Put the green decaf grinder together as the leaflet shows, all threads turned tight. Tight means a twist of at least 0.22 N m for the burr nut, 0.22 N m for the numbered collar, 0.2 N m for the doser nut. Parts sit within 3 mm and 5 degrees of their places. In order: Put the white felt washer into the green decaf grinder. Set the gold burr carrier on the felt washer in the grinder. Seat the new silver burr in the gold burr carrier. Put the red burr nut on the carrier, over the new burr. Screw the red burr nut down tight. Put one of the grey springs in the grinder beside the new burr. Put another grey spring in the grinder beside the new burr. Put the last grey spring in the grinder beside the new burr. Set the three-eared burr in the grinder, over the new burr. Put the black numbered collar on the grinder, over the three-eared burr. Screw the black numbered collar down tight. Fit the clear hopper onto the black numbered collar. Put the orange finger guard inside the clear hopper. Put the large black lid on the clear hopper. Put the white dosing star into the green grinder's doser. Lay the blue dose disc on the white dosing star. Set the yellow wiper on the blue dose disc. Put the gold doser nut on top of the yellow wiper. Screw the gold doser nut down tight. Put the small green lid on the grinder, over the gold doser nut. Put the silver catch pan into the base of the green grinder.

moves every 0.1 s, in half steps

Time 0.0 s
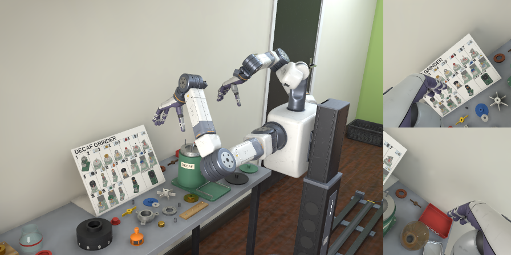C521 R549641712500600500422500563096t515488623i521606624m504606625r487607622l472604602e613600766 L485642625500600500578500437096t515512623i521394624m504394625r487393622l472396602e528651557

hold
R500498500 L500498500
R500492500e500492500 L500492500e500492500
R500484500e500484500 L500484500e500482500
R500474500e500474500 L500474500e502472498
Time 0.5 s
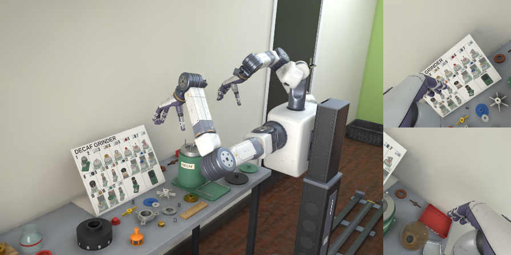C521 R549640712500600500422500563096t515488623i521606624m504606625r487607622l472604602e613599766 L485641625500600500578500437096t515512623i521394624m504394625r487393622l472396602e528650557

R500466500e500466500 L500468500e502466498
R500458500e500458500 L500458500e500458500
R500452500e500454500 L500452500e496456503
R500446500e502452498 L500444500e487456509
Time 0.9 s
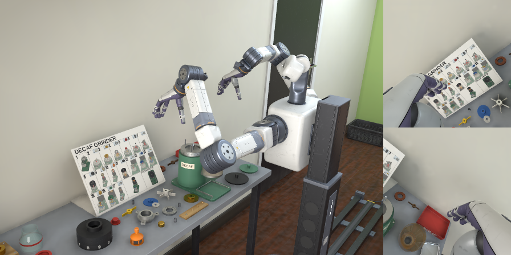C521 R549633712500600500422500563096t515488623i521606624m504606625r487607622l472604602e614591766 L485634625500600500578500437096t515512623i521394624m504394625r487393622l472396602e528642557

R500446500e502452498 L500446500e487458509
R500452500e500454500 L500452500e494456503
R500454500e500454500 L500454500e500454500
R500454500e500454500 L500454500e500454500
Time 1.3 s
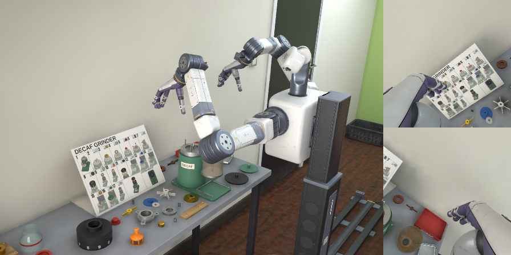C521 R549623712500600500422500563096t515488623i521606624m504606625r487607622l472604602e614582766 L485624625500600500578500437096t515512623i521394624m504394625r487393622l472396602e526634558

R500454500e500454500 L500454500e498454502
R500456500e500454500 L500456500e502454498
R500454500e500454500 L500454500e500454500
R500456500e500456500 L500456500e502454498
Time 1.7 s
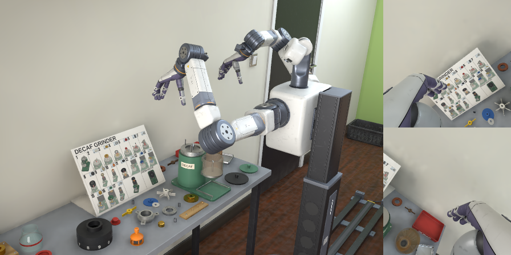C521 R549613712500600500422500563096t515488623i521606624m504606625r487607622l472604602e614573766 L485614625500600500578500437096t515512623i521394624m504394625r487393622l472396602e526625558

R500456500e500456500 L500456500e502454500
R500458500e500456500 L500458500e502456498
R500454500e500454500 L500452500e498456502
R500454500e500454500 L500454500e500454500
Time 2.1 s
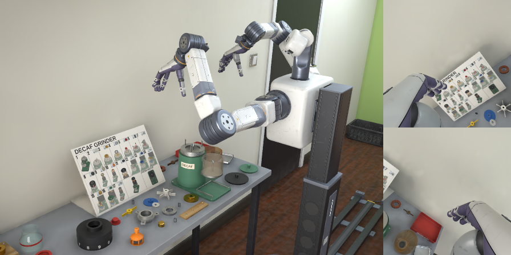C521 R549604712500600500422500563096t515488623i521606624m504606625r487607622l472604602e614564766 L485605625500600500578500437096t515512623i521394624m504394625r487393622l472396602e526616558

R500456500e500456500 L500456500e502454498
R500458500e500456500 L500458500e502456498
R500458500e500456500 L500456500e502456500
R500454500e500454500 L500454500e498456502
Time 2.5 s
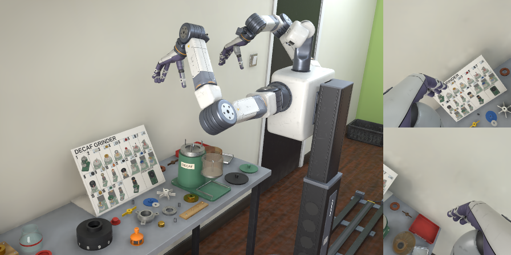C521 R549595712500600500422500563096t515488623i521606624m504606625r487607622l472604602e614556766 L485596625500600500578500437096t515512623i521394624m504394625r487393622l472396602e526607558

R500454500e500454500 L500456500e500454500
R500452500e500454500 L500452500e500454500
R500456500e500456500 L500456500e502454498
R500454500e500456500 L500454500e498456500
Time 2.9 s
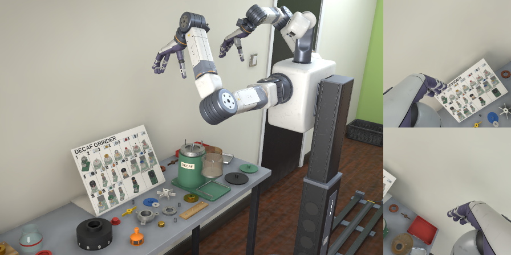C521 R549586712500600500422500563096t515488623i521606624m504606625r487607622l472604602e614547766 L485587625500600500578500437096t515512623i521394624m504394625r487393622l472396602e526599558

R500458500e500456500 L500458500e502456498
R500458500e500456500 L500458500e502456498
R500458500e498456500 L500458500e504456497
R500452500e500454500 L500452500e498454500
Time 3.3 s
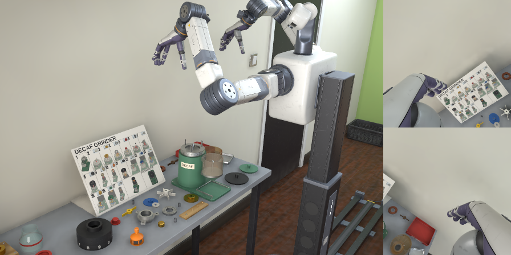C521 R549578712500600500422500563096t515488623i521606624m504606625r487607622l472604602e614538766 L485579625500600500578500437096t515512623i521394624m504394625r487393622l472396602e526590558

R500452500e500454500 L500452500e498454500
R500456500e500454500 L500456500e502454500
R500456500e500454500 L500456500e502454498
R500454500e500454500 L500454500e502452500
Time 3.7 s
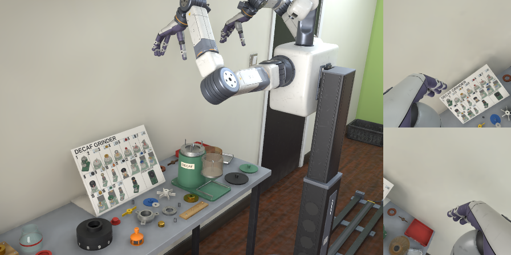C521 R549569712500600500422500563096t515488623i521606624m504606625r487607622l472604602e614529766 L485570625500600500578500437096t515512623i521394624m504394625r487393622l472396602e526581558

R500458500e500456500 L500456500e504454497
R502464500e498458502 L500464500e511454492
R500474500e498464502 L500474500e514458489
R500480500e498476502 L500482500e511472492
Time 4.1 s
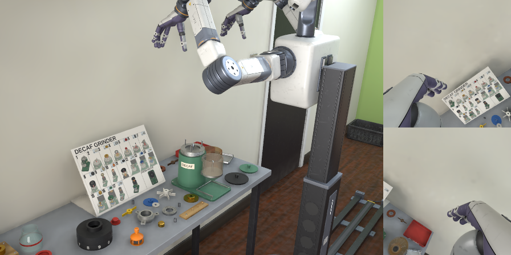C521 R549562712500600500422500563096t515488623i521606624m504606625r487607622l472604602e613521766 L485562625500600500578500437096t515512623i521394624m504394625r487393622l472396602e528572557

L500490500e504488497
hold
hold
hold
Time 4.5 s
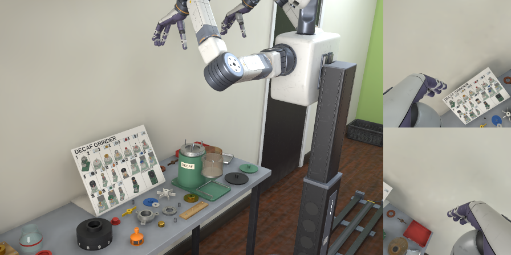C521 R549561712500600500422500563096t515488623i521606624m504606625r487607622l472604602e613520766 L485561625500600500578500437096t515512623i521394624m504394625r487393622l472396602e528570557

hold
hold
hold
L498502502
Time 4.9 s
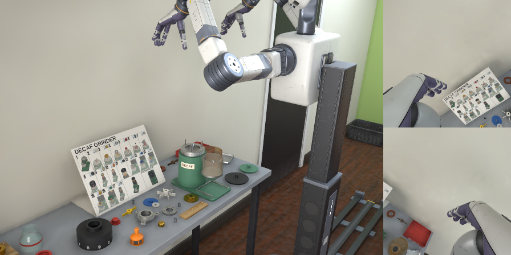C521 R549561712500600500422500563096t515488623i521606624m504606625r487607622l472604602e613520766 L485561625500600500578500437096t515512623i521394624m504394625r487393622l472396602e528570557

L496508511498502500500
L490516522496506501500
L486522533492510502500
L484532542493512503500
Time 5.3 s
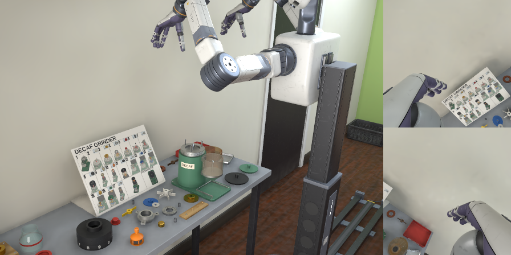C521 R549561712500600500422500563096t515488623i521606624m504606625r487607622l472604602e613520766 L483564630499600497575498434096t515512623i521394624m504394625r487393622l472396602e526571559

L481542550491514504500
L481550559491518504500
Re500500500 L482560565493520503500e462524534
L485570570492522502500e462534534
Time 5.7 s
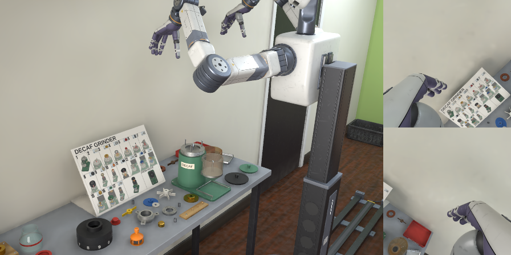C521 R549561712500600500422500563096t515488623i521606624m504606625r487607622l472604602e613520766 L479574641496600491567496426096t515512623i521394624m504394625r487393622l472396602e520573564

L488584574494524501500e467546539
L492592575496524501500e469552539
L500596571498524500500e476562535
L507600568500524500500e482570534
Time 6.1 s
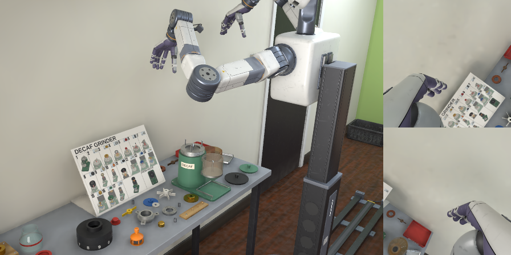C521 R549561712500600500422500563096t515488623i521606624m504606625r487607622l472604602e613520766 L478592655494599489554494416096t515512623i521394624m504394625r487393622l472396602e513584571

L512602563502522498500e490576531
L517604554504520497500e499580529
L521602547506518497500e510582522
L528602539506514497500e521584514
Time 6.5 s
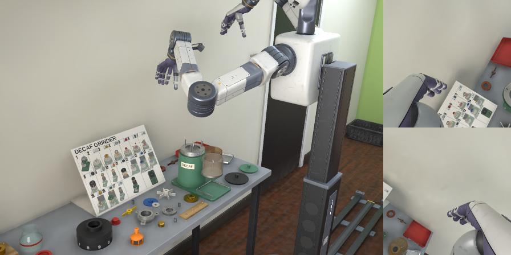C521 R549560712500600500422500563096t515488623i521606624m504606625r487607622l472604602e613520766 L481613665495600492542495409096t515512623i521394624m504394625r487393622l472396602e513599577

L530596531507512497500e529580511
L531588525507510495500e534576506
L530580517507506495500e537568503
L529572511506504497500e539560501
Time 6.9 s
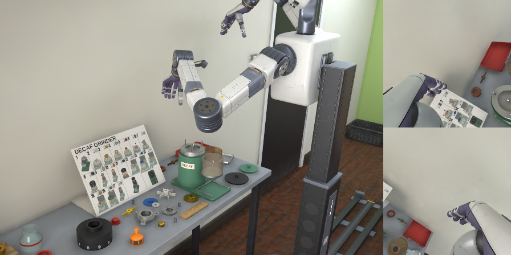C521 R549561712500600500422500563096t515488623i521606624m504606625r487607622l472604602e613520766 L488630670498600497537498407096t515512623i521394624m504394625r487393622l472396602e519614578

L527562505504502497500e540552496
L523552502504502497500e538544497
L520542498504500497500e534534496
L514532497e526526495
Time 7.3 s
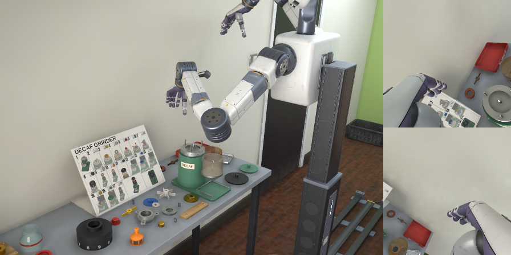C521 R549561712500600500422500563096t515488623i521606624m504606625r487607622l472604602e613520766 L492640670500600499536500407096t515512623i521394624m504394625r487393622l472396602e526623578

L510522498
L504510499
L502504500
hold
hold
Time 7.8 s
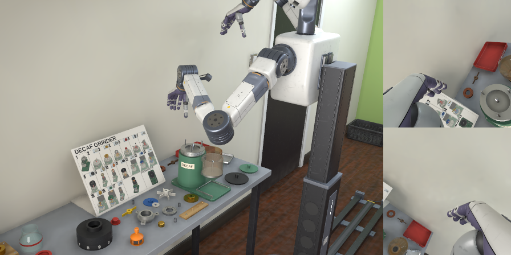C521 R549560712500600500422500563096t515488623i521606624m504606625r487607622l472604602e613520766 L493642670500600500536500407096t515512623i521394624m504394625r487393622l472396602e528625577

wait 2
R500502498498500498500
R500506492491500498500
R501512485483498497500
R504518481477498496500
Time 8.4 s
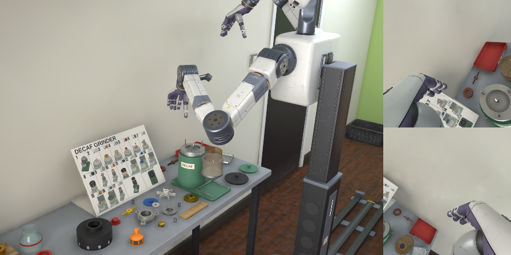C521 R549562709501600493422506562096t515488623i521606624m504606625r487607622l472604602e613521767 L493642670500600500536500407096t515512623i521394624m504394625r487393622l472396602e528625577

R507522474470498494500
R508524468462498491500e495532525 L500500502
R511522461453498489500e496540531
R514520457446500486500e497548535
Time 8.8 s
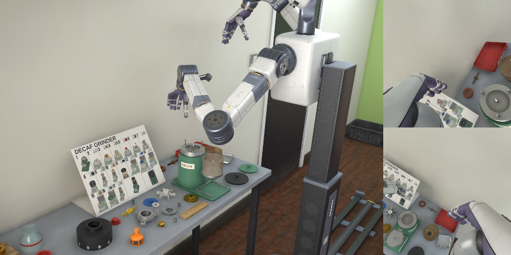C521 R551566702508594467422527557096t515488623i521606624m504606625r487607622l472604602e612527772 L493642670500600499536500407096t515512623i521394624m504394625r487393622l472396602e528625577

R517514452440502483500e495556538
R518506448433504482500
R520496447427506480500
R521484449422510474500
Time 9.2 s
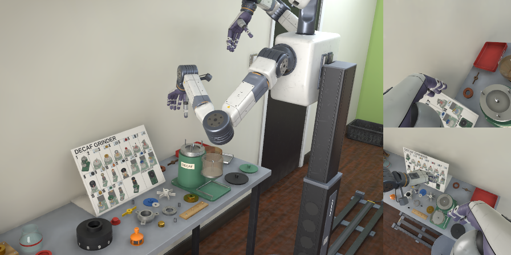C521 R555567691516573433428555542096t515488623i521606624m504606625r487607622l472604602e611540780 L493642670500600500536500407096t515512623i521394624m504394625r487393622l472396602e528625577

R520468457417514469500
R518454466412516464500e514588540
R513440481409518461500
R506430499406522457500
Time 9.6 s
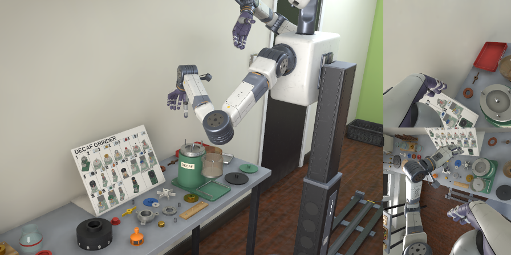C521 R558554683516512402450587502096t515488623i521606624m504606625r487607622l472604602e613556787 L493642670500600500536500407096t515512623i521394624m504394625r487393622l472396602e528625577

R496422519403524452500
R484422546400526446500
R471426573397526440500
R460436599396528435500
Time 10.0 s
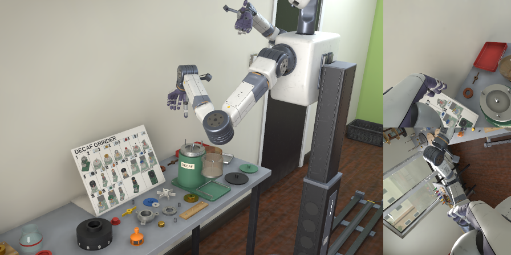C521 R554537693491446416479583449096t515488623i521606624m504606625r487607622l472604602e619577792 L493642670500600500536500407096t515512623i521394624m504394625r487393622l472396602e528625577

R450454622395528431500
R444478643397528428500
R441508660396526426500
R442538672396526424500
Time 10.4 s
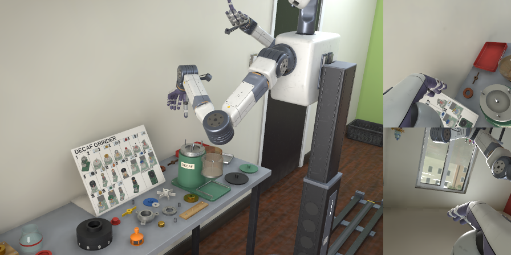C521 R543532719450421464495544410096t515488623i521606624m504606625r487607622l472604602e632597793 L493642670500600500536500407096t515512623i521394624m504394625r487393622l472396602e528625577

R448574675395524422500
R458606671397524422500
R468636663397524422500
R484660650402524423500
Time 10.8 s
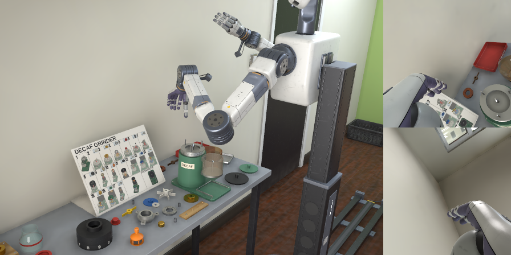C521 R532555758412461527483474405096t515488623i521606624m504606625r487607622l472604602e649611790 L493642670500600500536500407096t515512623i521394624m504394625r487393622l472396602e528625577

R504680628404524425500e591538474
R523694608406524424500e592532472
R543700583408524426500e586524471
R559694562413524427500e580514472
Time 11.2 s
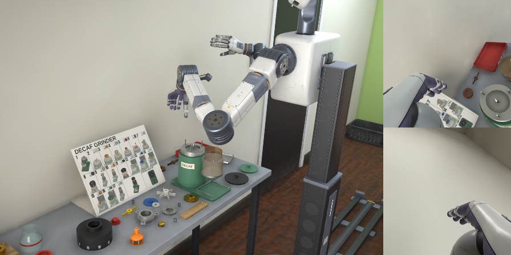C521 R536590777413522544452442434096t515488623i521606624m504606625r487607622l472604602e667617785 L493642670500600500536500407096t515512623i521394624m504394625r487393622l472396602e528625577

R571672551422528432500e568512473
R570628544438530443500e546514475
R565592542452532450500e528520476
R564568535461530455500e516522479
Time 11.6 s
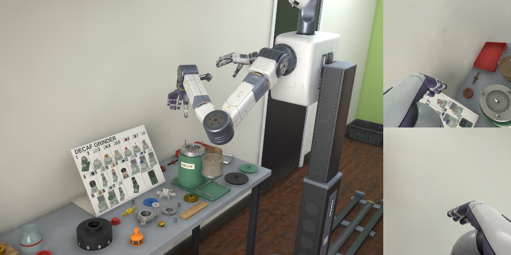C521 R552622787444575535417449477096t515488623i521606624m504606625r487607622l472604602e677619780 L493642670500600500536500407096t515512623i521394624m504394625r487393622l472396602e528625577

R566558528465526458500e515520481
R569552517468522461500e515518481
R569548511468520463500e515516483
R568544505471516467500e513514483
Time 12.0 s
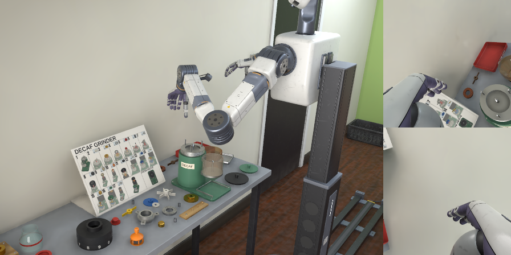C521 R566632790470592523405469499096t515488623i521606624m504606625r487607622l472604602e680623776 L493642670500600500536500407096t515512623i521394624m504394625r487393622l472396602e528625577

R565538502474514468500e513512485
R560532496476512472500e511510486
R556526493479512476500e510508486
R551522492481510477500e510508488
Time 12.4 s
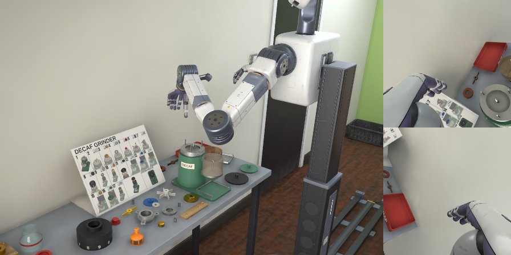C521 R579639789488599509401487511096t515488623i521606624m504606625r487607622l472604602e683625773 L493642670500600500536500407096t515512623i521394624m504394625r487393622l472396602e528625577

R546516493484506481500e508506490
R538512495487504484500e507504493
R529510494489504488500e505504495
R520506496494504491500e504502497
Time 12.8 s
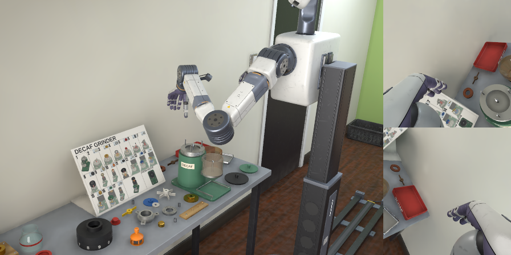C521 R586641787498600501401498515096t515488623i521606624m504606625r487607622l472604602e685626771 L493642670500600500536500407096t515512623i521394624m504394625r487393622l472396602e528625577

R511504496497502494500e502502498
hold
hold
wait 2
B500506500
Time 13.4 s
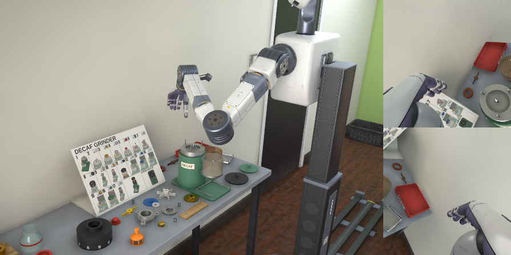C521 R587642787500600500401500515096t515488623i521606624m504606625r487607622l472604602e685626771 L493642670500600499536500407096t515512623i521394624m504394625r487393622l472396602e528625577

B500518500
L497500496502500500500 B500532500
B500544501
R492496489 B500554501
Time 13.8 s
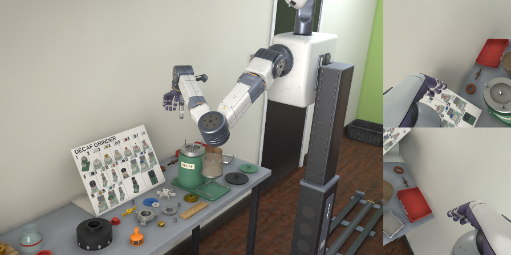C521 R581642779499600500401499515096t515488623i521606624m504606625r487607622l472604602e678626762 L487641662499600500536500407096t515512623i521394624m504394625r487393622l472396602e522625568

B500562501
B501565500
B501564500
B500561500
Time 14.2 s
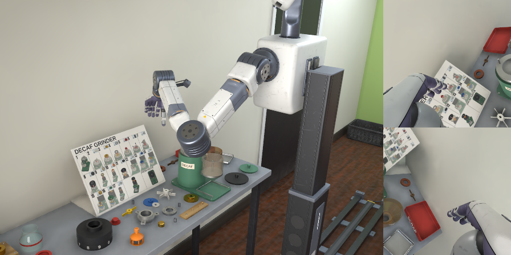C521 R563642758500600500401500515096t515488623i521606624m504606625r487607622l472604602e661626742 L469642641500600500537500407096t515512623i521394624m504394625r487393622l472396602e505625548

B500554501
B500545501
B500533501
B500519500
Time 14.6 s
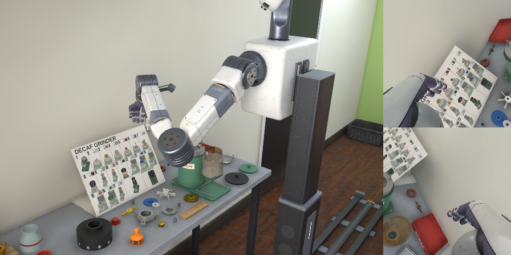C521 R550641741500600501401500515096t515488623i521606624m504606625r487607622l472604602e648626727 L456642624500600501537501407096t515512623i521394624m504394625r487393622l472396602e493625532

hold
R506502509498500500500
R505502507
hold
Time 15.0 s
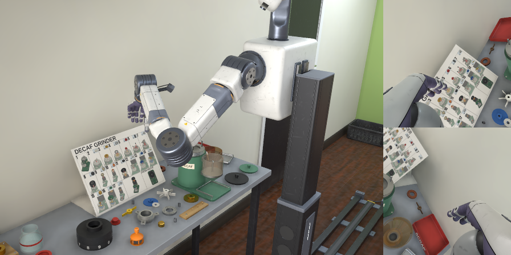C521 R550642742500600500401500515096t515488623i521606624m504606625r487607622l472604602e647626726 L456641625500600500537500407096t515512623i521394624m504394625r487393622l472396602e492625531

hold
hold
hold
hold
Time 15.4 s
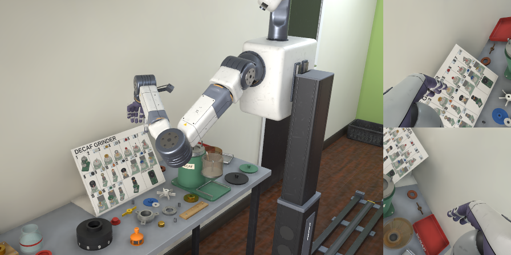C521 R549641741500600500401500515096t515488623i521606624m504606625r487607622l472604602e647626726 L456642624500600500537500407096t515512623i521394624m504394625r487393622l472396602e492625531

hold
E494499
E474497
E443494
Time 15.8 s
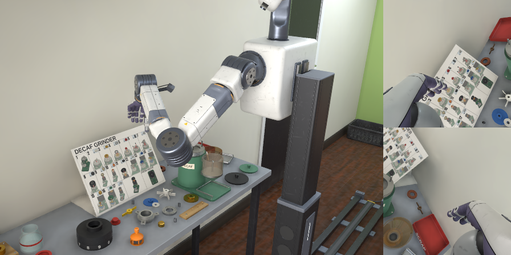C521 R550642741500600500401500515096t515488623i521606624m504606625r487607622l472604602e647626726 L456642624500600500537500407096t515512623i521394624m504394625r487393622l472396602e492625531

E415491
E403490
E413491
E442494
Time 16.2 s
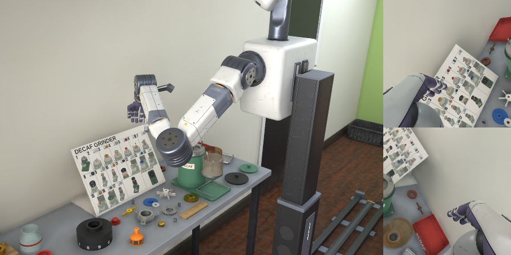C521 R550642741500600500401500515096t515488623i521606624m504606625r487607622l472604602e647626726 L456642624500600500537500407096t515512623i521394624m504394625r487393622l472396602e492625531

hold
hold
hold
hold
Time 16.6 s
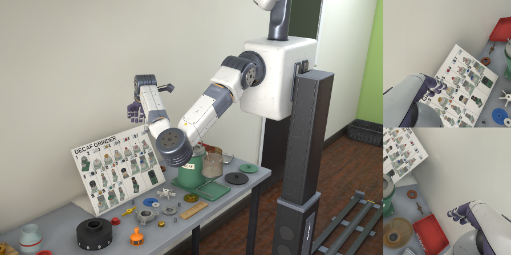C521 R550642741500600500401500515096t515488623i521606624m504606625r487607622l472604602e647626726 L456642624500600500537500407096t515512623i521394624m504394625r487393622l472396602e492625531

hold
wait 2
Li499500500m500507500r500502500
Li497500500m500533494r500520501l501508504
Li495500500m501555473r501551487l503537506
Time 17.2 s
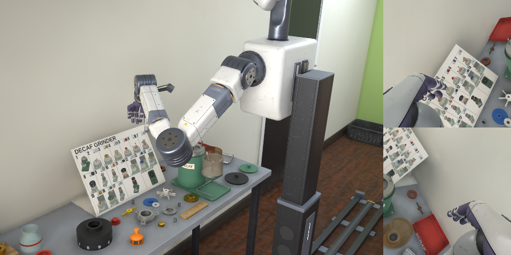C521 R550642741500600500401500515096t515488623i521606624m504606625r487607622l472604602e647626726 L456642624500600500537500407092t515512623i519394624m504416623r487406623l472401605e492625531

Li495500500m502551457r502562458l507561486
Lm502528461r502542447l506553460
Lr502515462l505527456
Lm500503492l501504474
